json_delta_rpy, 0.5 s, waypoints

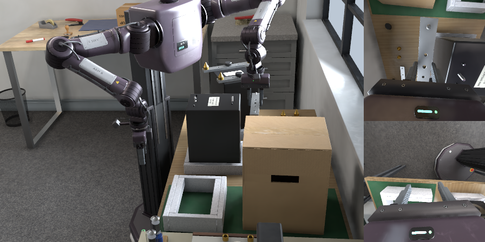R 180 -369 890, 0 1 -100, -63 77 0, 70. L 423 67 1002, 0 0 -100, -88 -47 0, 34. Base. Camera 1279 -1405 1790, -58 68 -45, 78 62 -7

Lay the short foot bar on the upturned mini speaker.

{"right": {"position": {"x": -0.1, "y": 0.0, "z": 0.1}}, "left": {"position": {"x": -74.1, "y": -26.9, "z": 56.6}, "rotation": {"roll": 0.0, "pitch": 0.1, "yaw": 2.0}, "grip": 0.00}, "base": {"forward": -0.1, "left": -0.3, "turn_left": 0.0}}
